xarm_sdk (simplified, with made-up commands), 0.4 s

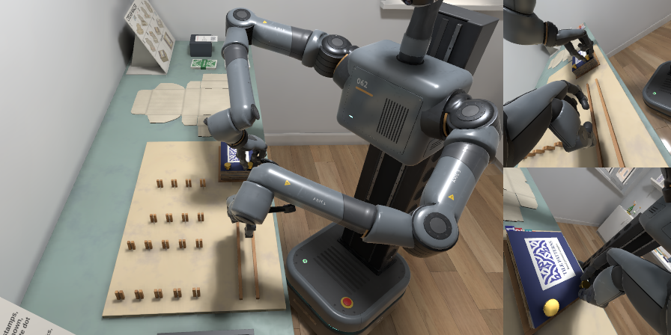R 374 -236 73, 0 0 -100, -100 2 0, 12, tips 16 32 124, 25 62 124, 6 60 123, -13 40 61. L 538 -36 78, -2 0 -100, 36 93 -1, 12, tips 17 -26 107, 26 -67 109, 6 -44 74, -13 -40 67. Base. Camera 924 459 814, -48 -59 -65, -80 60 3
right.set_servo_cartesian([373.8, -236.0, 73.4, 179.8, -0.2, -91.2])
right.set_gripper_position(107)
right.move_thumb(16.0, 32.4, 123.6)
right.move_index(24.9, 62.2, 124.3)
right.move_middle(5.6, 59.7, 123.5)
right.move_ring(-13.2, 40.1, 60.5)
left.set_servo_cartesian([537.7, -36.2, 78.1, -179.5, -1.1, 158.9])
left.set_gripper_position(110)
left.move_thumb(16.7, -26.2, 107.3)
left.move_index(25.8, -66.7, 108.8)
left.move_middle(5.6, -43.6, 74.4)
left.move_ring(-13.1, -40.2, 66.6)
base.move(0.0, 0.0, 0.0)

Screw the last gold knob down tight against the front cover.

right.set_servo_cartesian([372.4, -238.0, 73.2, 179.8, 0.0, -142.3])
right.set_gripper_position(0)
right.move_thumb(18.0, 40.5, 121.6)
right.move_index(24.9, 59.4, 123.4)
right.move_middle(5.6, 57.9, 122.7)
right.move_ring(-13.2, 41.1, 57.6)
left.set_servo_cartesian([537.6, -36.2, 78.6, -179.5, -1.1, 158.9])
left.move_thumb(16.8, -25.6, 107.3)
left.move_index(25.3, -66.8, 108.7)
left.move_middle(5.6, -43.6, 74.5)
left.move_ring(-13.2, -40.4, 66.3)
